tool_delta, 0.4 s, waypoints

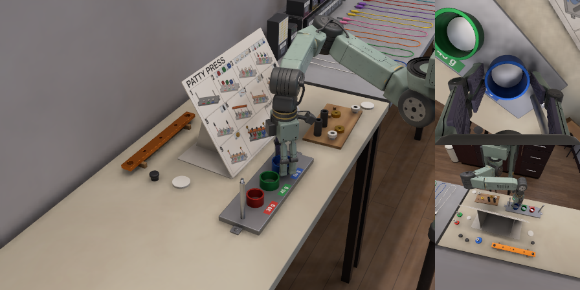R 144 855 1159, 0 100 0, -24 0 97, 66. Base. Camera 1756, -2 56 83, 100 4 0

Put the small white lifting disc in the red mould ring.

R501511473500500502479 B500500500
